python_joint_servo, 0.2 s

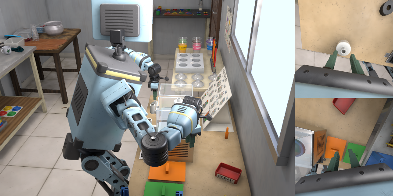R joints 139 96 -110 137 92 -95 42, 300 -404 241, 0 0 -100, 0 -100 0, 29. L joints 103 63 -102 119 76 -74 31, 407 299 100, 0 0 -100, -47 -89 0, 40. Torso joints 438. Base. Camera -242 -1356 1109, 29 82 -50, 94 -35 -3
right.servo_j([2.420, 1.673, -1.928, 2.395, 1.605, -1.664, 0.735])
right.gripper.move(0.029)
left.servo_j([1.803, 1.102, -1.774, 2.082, 1.320, -1.296, 0.538])
left.gripper.move(0.040)
torso.move(0.438)
base.move(0.000, 0.000, 0.000)

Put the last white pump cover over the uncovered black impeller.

right.servo_j([2.421, 1.672, -1.927, 2.396, 1.607, -1.665, 0.736])
left.servo_j([1.793, 1.076, -1.825, 2.046, 1.294, -1.253, 0.533])
